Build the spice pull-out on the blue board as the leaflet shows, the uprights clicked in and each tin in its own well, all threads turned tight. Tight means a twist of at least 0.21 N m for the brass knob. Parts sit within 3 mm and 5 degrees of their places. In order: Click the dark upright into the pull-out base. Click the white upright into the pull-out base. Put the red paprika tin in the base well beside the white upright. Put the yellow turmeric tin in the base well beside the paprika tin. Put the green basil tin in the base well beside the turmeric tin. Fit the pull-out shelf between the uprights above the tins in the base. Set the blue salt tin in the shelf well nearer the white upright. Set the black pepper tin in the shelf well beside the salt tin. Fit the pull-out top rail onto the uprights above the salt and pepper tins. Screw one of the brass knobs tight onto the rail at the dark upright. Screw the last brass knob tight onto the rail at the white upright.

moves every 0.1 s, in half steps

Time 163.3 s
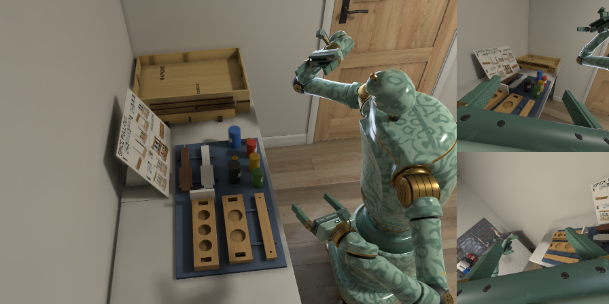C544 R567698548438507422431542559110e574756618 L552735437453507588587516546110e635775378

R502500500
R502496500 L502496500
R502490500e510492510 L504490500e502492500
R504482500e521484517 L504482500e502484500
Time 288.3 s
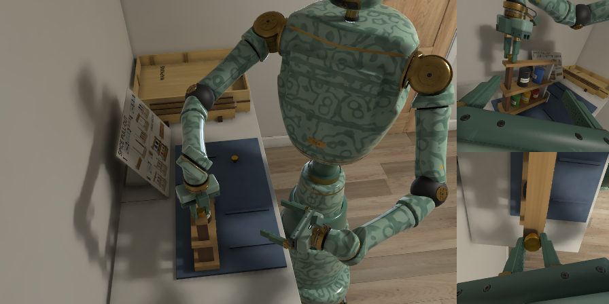C544 R474736427500600498595500531026e472686501 L523731420417511554555500584110e630715427

R500502502500612500500
R502502502500612500500
R502502502500612500500
R502502502498612500500
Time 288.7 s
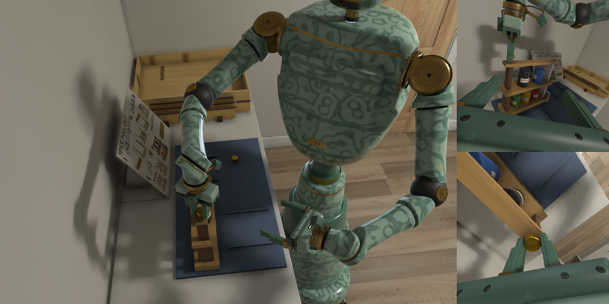C544 R473736427501600498586498449026e471685501 L523731421417511554555500584110e630715427

R500502500498612500500
R502502500500612500500
R502500500500612498500
R502500500498612500500
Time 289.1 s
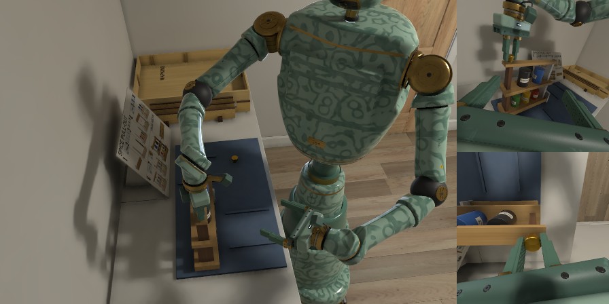C544 R473736427501600498519498402026e470683501 L523731421417511554555500584110e630715427

R502500500498612500500
R502500500498606498500
R504500498498566498500
hold
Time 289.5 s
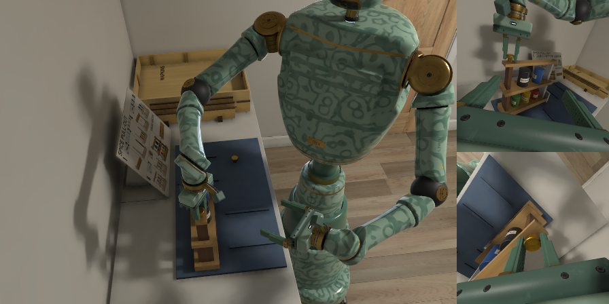C544 R473736427501600498452498412026e469681501 L523731421417511554555500584110e630715427

R502500498498504500500
hold
hold
R502500498500500500516
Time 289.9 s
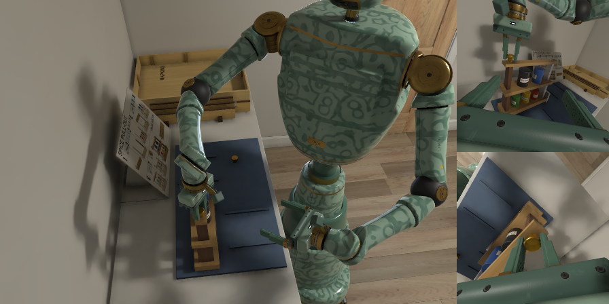C544 R473736427501600498450498413026e469681501 L523731421417511554555500584110e630715427

hold
R502500498
hold
R500500502498492500500
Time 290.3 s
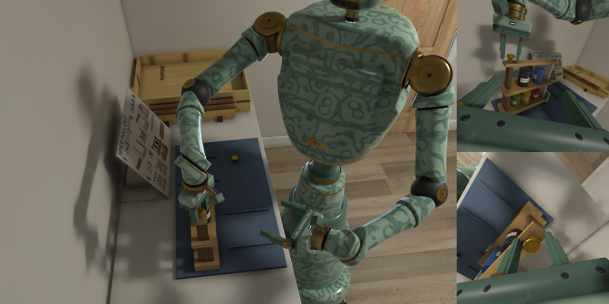C544 R473737427501600498450499413042e470681501 L523731420417511554555500584110e631715427

R500500502500450500500
R502500500500406500500
R504498498500388500500
R502498500500384500500
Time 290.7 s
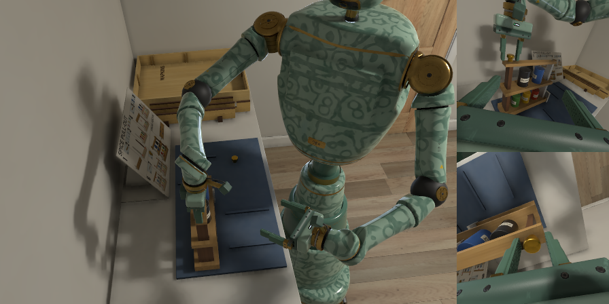C544 R473737426501600497506497400042e470683501 L523731420417511554555500584110e630715427

R502500502502382500500
R502500502502384500500
R502500500500384500500
R502498500500384500500
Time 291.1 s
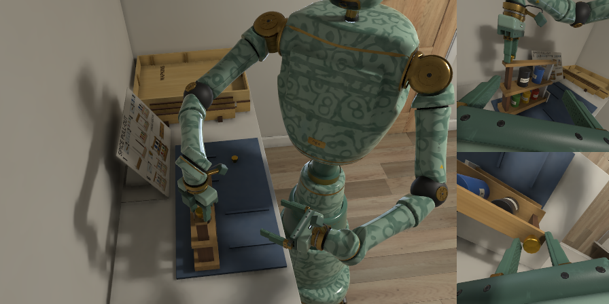C544 R474737427501600498581498442042e471684501 L523731420417511554555500584110e630715427

R502500502500382500500
R502500502500382500500
R502500502500384500500
R500498502500384500500e508514498
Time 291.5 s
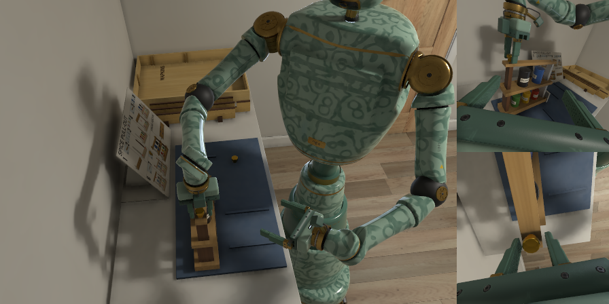C544 R474737427501600498596500526042e472686501 L523731421417511554555500584110e630715427

R500498502502384502500
R500500502502382502500
R500500502500382500500
R500500502500384500500
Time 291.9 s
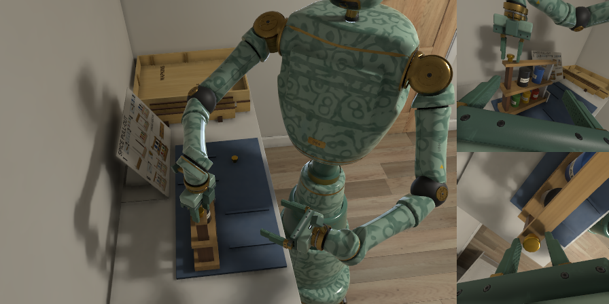C544 R474737427500600498540502592042e473689501 L523731420417511554555500584110e630715427

R498500502500384500500
R500498502500384500500
R500498500500384500500
R500500500500384500500
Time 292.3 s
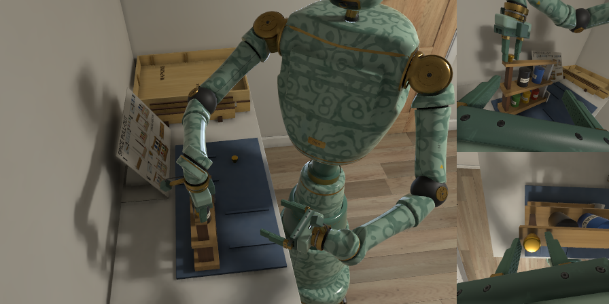C544 R473737427500600498455502589042e474690501 L523731420417511554555500584110e630715427

R500500500500384500500
R500498500500382500500
R500500500500382500500
R500500500500384500500
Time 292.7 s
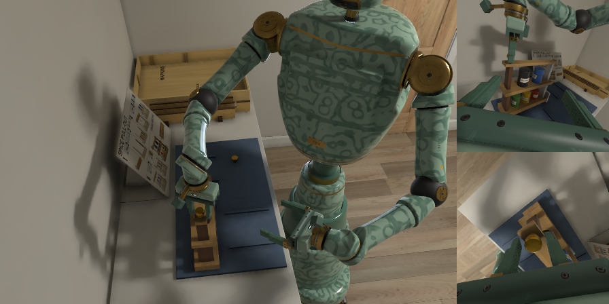C544 R473737427501600497402501521042e474691501 L523731420417511554555500584110e630715427

R500500500500384500500
R500498500500390500460
R500498500500432500460
R500500500500476500460
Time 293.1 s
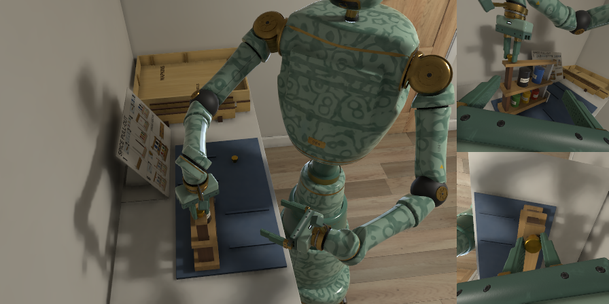C544 R473737427501600497413499451027e475691501 L523731420417511554555500584110e630715427

hold
R500500502500510502500
R500500502500550502500
R500500502500594500500
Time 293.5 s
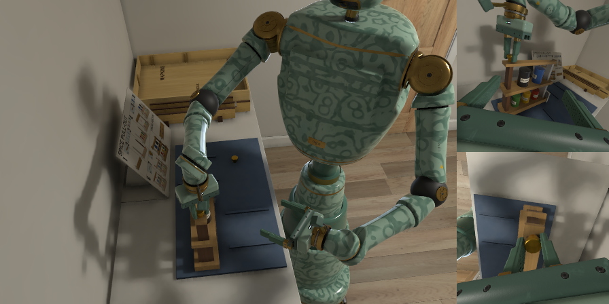C544 R473737427501600497410499456026e475691501 L523731420417511554555500584110e630715427

R500500502500614500500e500502502
R502500502500616502500
R502500504500616502500
R502500504498616500500
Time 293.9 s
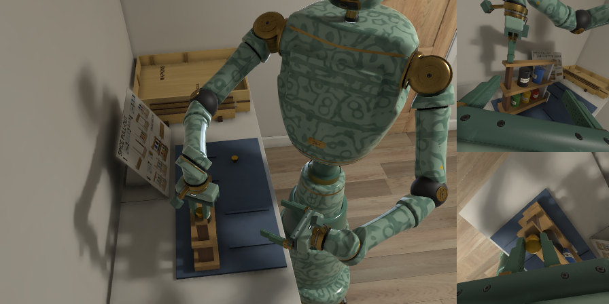C544 R473737427500600498407501537026e474691501 L523731420417511554555500584110e631715427

R502500504500618500500
R504500502500616500500
R504500502500616500500
R504500502500618500500
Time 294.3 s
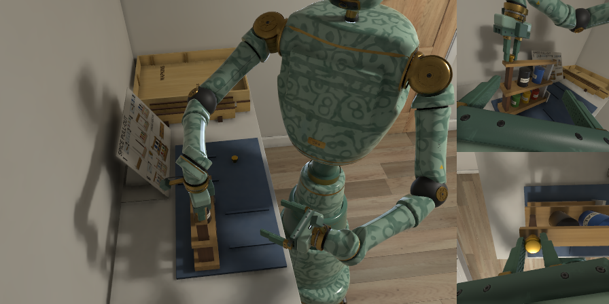C544 R473737427500600498482502598026e473689501 L523731420417511554555500584110e631715427

R504500502500616500500
R504500502500616500500
R504500500500618500500
R504500500498618500500
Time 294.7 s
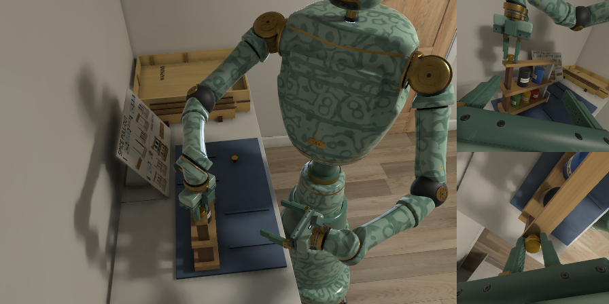C544 R473737427500600498564501576026e473688501 L523731421417511554555500584110e630715427

R504500500498618500500
R502500498498616500500
R500500498498616500500
R500500498498616500500
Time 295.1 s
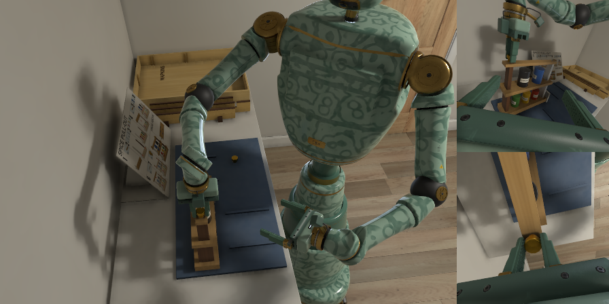C544 R474737427501600498600499498026e472686501 L523731421417511554555500584110e630715427

R502500498500616500500e500498500
R502500498500616500500
R502500498500618502500
R500500498500616502500
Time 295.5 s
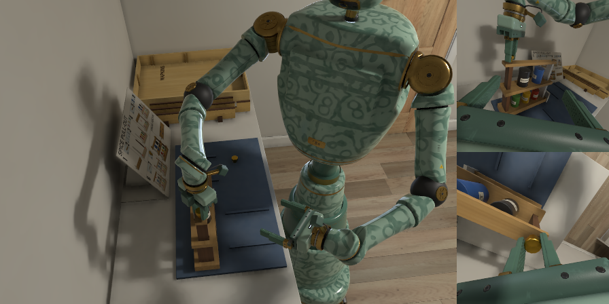C544 R473737427501600498570498429026e471685501 L523731421417511554555500584110e631715427

R500500498500618500500
R500500498498618500500
R500498498498616502500
R498498500500608500500
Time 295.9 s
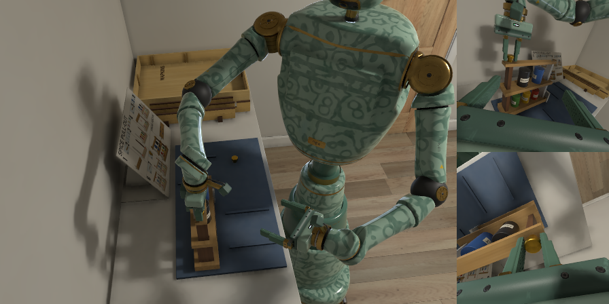C544 R473737427501600498489498401026e470683501 L523731421417511554555500584110e631715427

R498498500498568500500
R500498500498524500500
hold
hold
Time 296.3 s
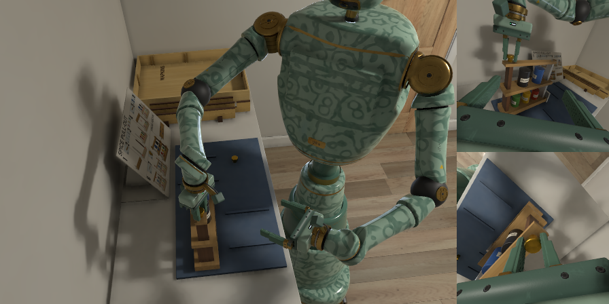C544 R473737427501600497450498413026e469682501 L523731420417511554555500584110e631715427

R500498500500500502516
hold
hold
R500500500
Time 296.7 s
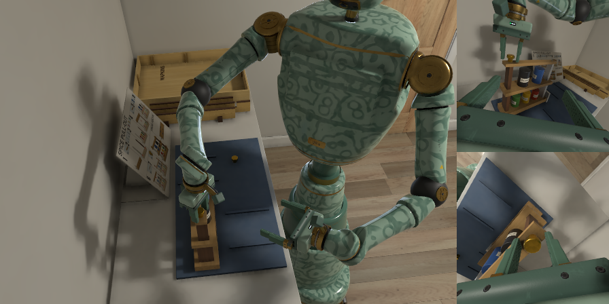C544 R473737427500600497450498413042e469682501 L523731420417511554555500584110e631715427

R500500500500492500500
R502500500500450500500
R502500500500406500500
R502500500500386500500
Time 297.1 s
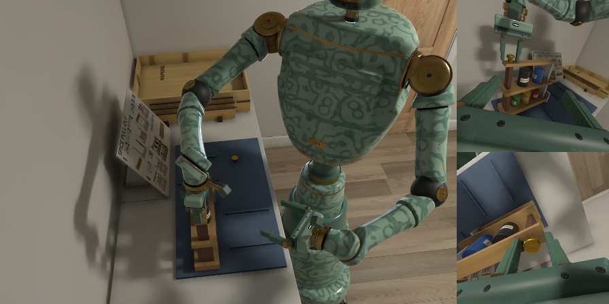C544 R473737427501600497495497400042e470683501 L523731420417511554555500584110e631715427

R502498500502384500500
R502500502502384500500
R502500502502384500500
R502500502500384500500
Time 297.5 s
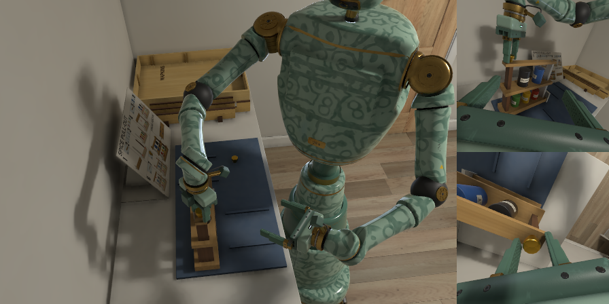C544 R474737427501600498566498425042e471684501 L523731420417511554555500584110e631715427

R500498500500384500500
R502500502502382500500
R502500502502382500500e508514498
R502498502500384500500
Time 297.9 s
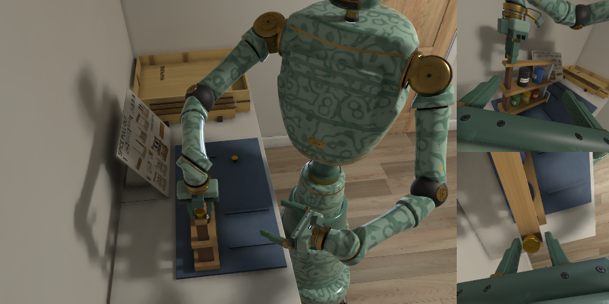C544 R474737427501600498600499504042e472687501 L523731421417511554555500584110e631715427

R500498502500384500500
R500500502502382500500
R500500502502384500500
R500500502500384500500
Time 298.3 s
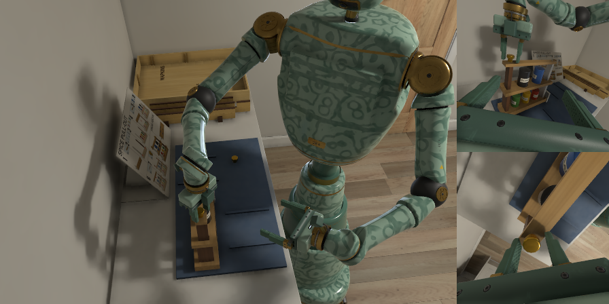C544 R474737427500600499551501586042e473688501 L523731420417511554555500584110e631715427

R500498502500384500500
R500498502500382500500
R500500500500384500500
R500500500500384500500
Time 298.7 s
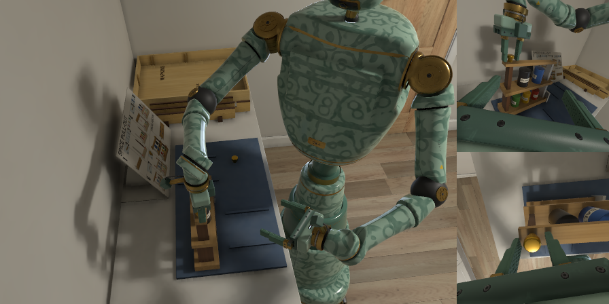C544 R474737427500600498466502594042e474690501 L523731420417511554555500584110e631715427

R500500500500382500500
R500500500500382500500
R500498500500384500500
R500498500500384500500
